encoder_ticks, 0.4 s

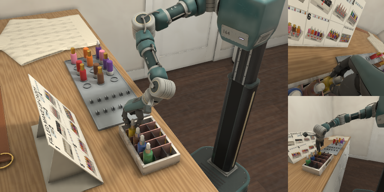R joints 78 15 -102 79 52 -97 130, 594 -45 104, 0 -1 -100, 50 -87 1, 13, tips 13 33 125, 24 60 126, 5 61 125, -10 43 56, -22 42 51. Torso joints 818. Base. Camera 1141 661 913, -52 -61 -60, -77 64 2
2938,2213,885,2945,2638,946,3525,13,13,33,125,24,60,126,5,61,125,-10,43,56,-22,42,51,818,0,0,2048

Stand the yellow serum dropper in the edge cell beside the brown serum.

2939,2208,868,2937,2644,961,3532,0,13,35,124,24,60,125,5,61,125,-10,43,55,-21,41,52,818,0,0,2048
